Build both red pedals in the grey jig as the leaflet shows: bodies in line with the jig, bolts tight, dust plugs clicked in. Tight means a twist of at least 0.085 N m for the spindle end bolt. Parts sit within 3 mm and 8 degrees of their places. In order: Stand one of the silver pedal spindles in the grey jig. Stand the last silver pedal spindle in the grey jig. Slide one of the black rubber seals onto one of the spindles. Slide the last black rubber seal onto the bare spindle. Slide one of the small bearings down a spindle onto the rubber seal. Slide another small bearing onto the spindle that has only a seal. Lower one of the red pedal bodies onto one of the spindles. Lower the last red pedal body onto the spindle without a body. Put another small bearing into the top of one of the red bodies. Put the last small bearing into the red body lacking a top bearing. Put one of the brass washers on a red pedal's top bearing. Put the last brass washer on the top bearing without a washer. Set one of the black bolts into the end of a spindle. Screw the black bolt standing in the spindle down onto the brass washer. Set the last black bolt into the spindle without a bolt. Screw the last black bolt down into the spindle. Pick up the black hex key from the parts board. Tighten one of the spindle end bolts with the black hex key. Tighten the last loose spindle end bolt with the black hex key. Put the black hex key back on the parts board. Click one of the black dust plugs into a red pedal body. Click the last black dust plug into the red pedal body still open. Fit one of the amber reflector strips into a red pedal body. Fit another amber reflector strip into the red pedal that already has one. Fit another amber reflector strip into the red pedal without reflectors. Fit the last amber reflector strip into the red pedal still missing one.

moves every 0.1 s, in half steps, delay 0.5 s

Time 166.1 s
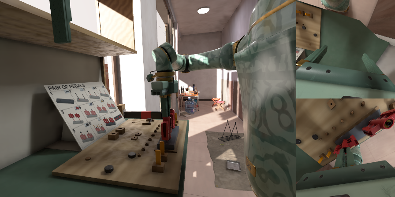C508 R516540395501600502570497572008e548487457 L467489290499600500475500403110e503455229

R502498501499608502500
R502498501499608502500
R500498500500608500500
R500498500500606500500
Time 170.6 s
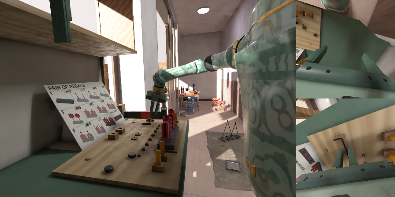C508 R507558474478597507592523469016e589487469 L467489290499600500475500403110e503455229

R500502500500500500497
R497514498
R495526497499498502500
R494530499
R494526501e481500500
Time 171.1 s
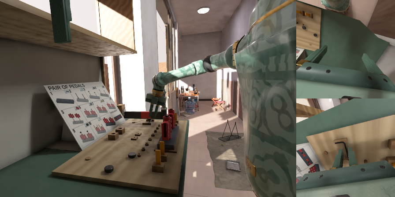C508 R506561475477597508593524472016e587488469 L467489290499600500475500403110e503455229

R497514501
R499502502500500500500
hold
hold
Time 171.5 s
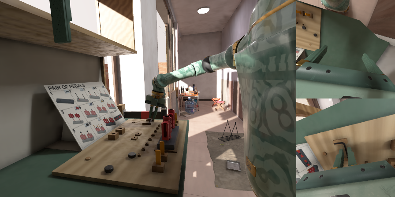C508 R505564475477597507593524473013e586489469 L467489290499600500475500403110e503455229

R501500498500500500487
hold
R500498500
hold
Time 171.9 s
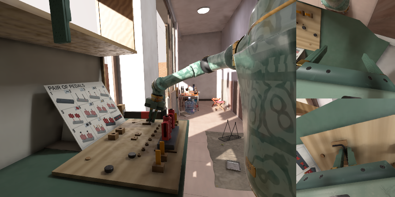C508 R504568475477597507593524473013e584489469 L467489290499600500476500403110e503455229

R500496500
R503484499
R507470497499500497500
R523472493497500486500
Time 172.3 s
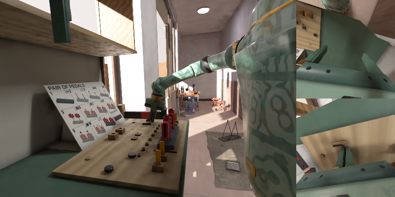C508 R504568475477597507593524473005e584489469 L467489290499600500475500403110e503455229

R541482488493500474500
R549492486490500470500
R548502487490500470500
R534516491493500477500
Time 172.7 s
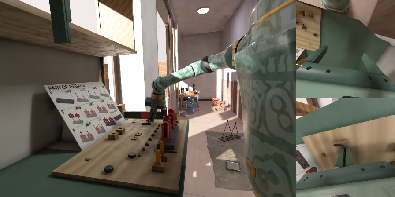C508 R504566475477597507593524473005e584488469 L467489290499600500475500403110e503455229

R518524494496500488500
R508518498
hold
R503498499
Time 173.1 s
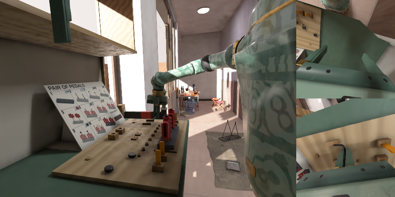C508 R513562473494600502596506472005e585487469 L467489290499600500475500403110e503455229

hold
R500498500501500498508
R497498501499500494500
R494498501497500489500
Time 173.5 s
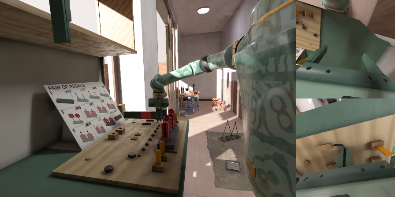C508 R516566472502600499596498472005e583488469 L467489290499600500475500403110e503455229

R491498504497500486500
R490496505497500486508
R489490503499500494500
R487486501501500503500
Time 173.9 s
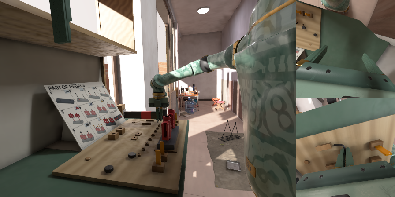C508 R516566472503600499596497472005e583488469 L467489290499600500475500403110e503455229

R486484503502500508500
R485486505504500509500
R484490507502500508508
R482494506502500508500
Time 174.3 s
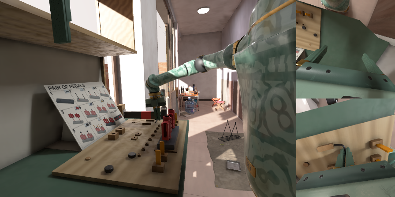C508 R514565473512599497595487473005e576488468 L467489290499600500476500403110e503455229

R485496505502500508500
R488496504
R493498503501500503500
R497498501
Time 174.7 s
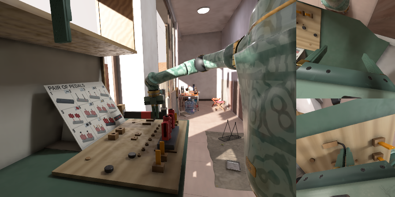C508 R511562474507600499596493472006e575487468 L467489290499600500475500403110e503455229

hold
hold
R501500498500500500490
R501498498
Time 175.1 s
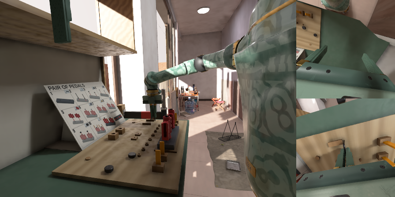C508 R508562475503600499596497472005e575487468 L467489290499600500476500403110e503455229

R504484498500498500500
R509466494500492500500
R512450472500468500500
R514442447500442500500
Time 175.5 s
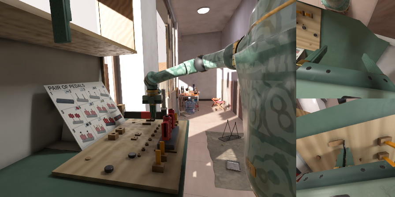C508 R508562475502600499596498472005e575487468 L467489290499600500475500403110e503455229

R513444430500420500500e518482502
R513452423498408499500
R512460425499402497500
R511466429499402497500
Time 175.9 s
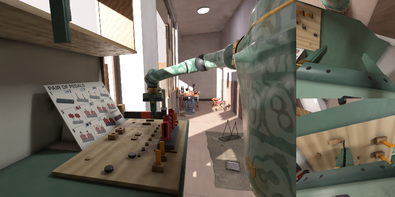C508 R509557474502600500597498478004e576486468 L467489290499600500475500403110e503455229

R510468431498400499500
R510470431498400499500
R509472433498402499500
R509474433498402499500e480490497
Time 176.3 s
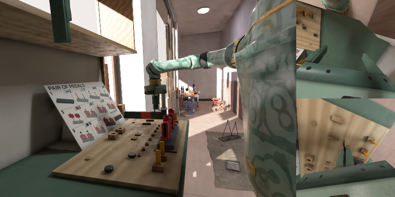C508 R511546459502600500593498538004e581483468 L467489290499600500476500403110e503455229

R509476433500402500500e479490496
R509476433500402500500e479490496
R510476428498402499500
R509478425498404499500
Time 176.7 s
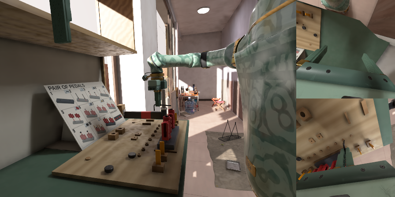C508 R513539444502600501542498591004e580482468 L467489290499600500475500403110e503455229

R509480421498404499500
R510480416498404499500
R512486413500416500500
R510494419500432500500e442492480
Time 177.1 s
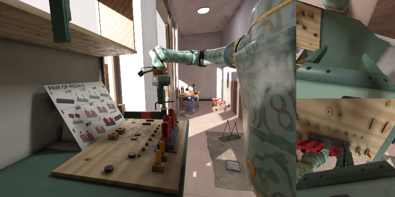C508 R515534430502600501470499595004e576480467 L467488290499600500476500403110e503454229

R507508448498458499500e460498485
R502516478498482499500
R501512494497494501500
hold
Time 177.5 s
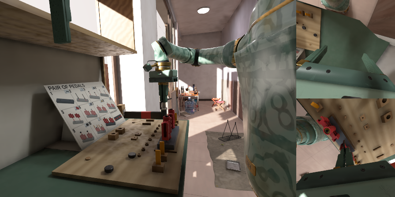C508 R517530413502600501414501552004e566479465 L467489290499600500475500403110e503454229

hold
hold
hold
hold
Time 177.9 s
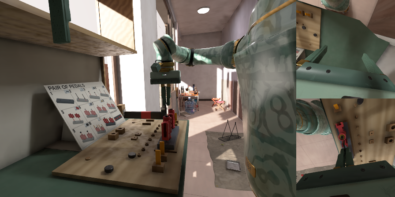C508 R518531403502600501404501527004e558479462 L467489290499600500475500403110e503455229

R501500491
R502504482501502498500
R501508487
R500510496
hold
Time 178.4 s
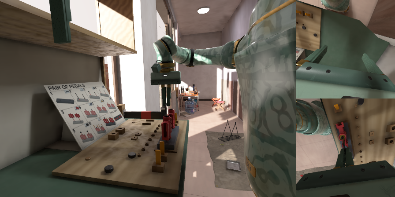C508 R518532403501600501404501526004e558480462 L467489290499600500475500403110e503455229

R503504499
hold
hold
R502498501
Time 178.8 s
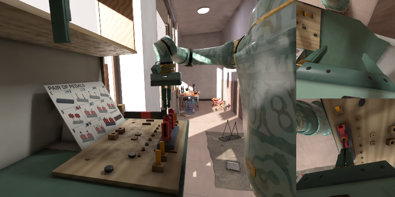C508 R518533401502600501404502527004e555480461 L467489290499600500476500403110e503455229

R502492501
R504490509
R507492519
R507496516
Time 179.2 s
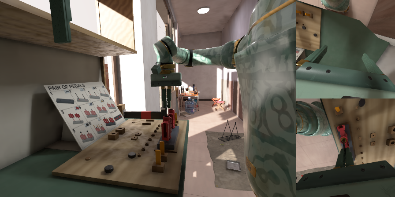C508 R518533401502600501404501527004e555480461 L467489290499600500475500403110e503455229

hold
hold
hold
R497502489
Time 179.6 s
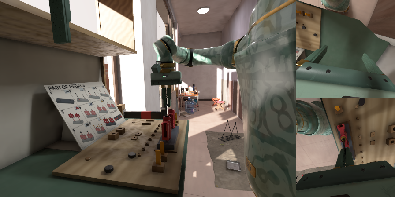C508 R518532402502600501404502527004e556479461 L467489290499600500475500403110e503455229

R496504481
R495508485
R499510494499500502500
R503508499
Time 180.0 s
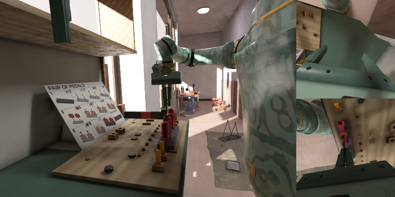C508 R519532404502600501404502527004e558480462 L467489290499600500476500403110e503455229

hold
hold
R500504500
hold
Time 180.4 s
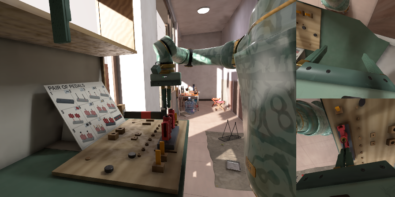C508 R518533401502600501404502527004e555480461 L467489290499600500476500403110e503455229

R502502501
R503496499
R503492502
R506490513
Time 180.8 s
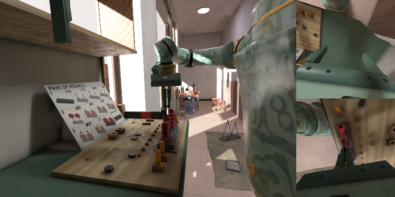C508 R518533401501600500404501527004e556481461 L467489290499600500475500403110e503455229

R507494519
R506498513
hold
R500498500
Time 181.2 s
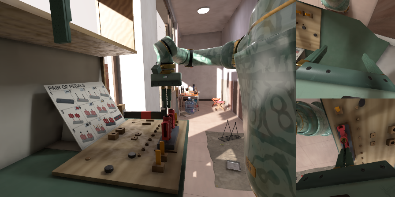C508 R518533401502600501404501527004e556480461 L467489290499600500475500403110e503455229

hold
R501500498500502500500
R501500494500508500500
R500500488502516501500
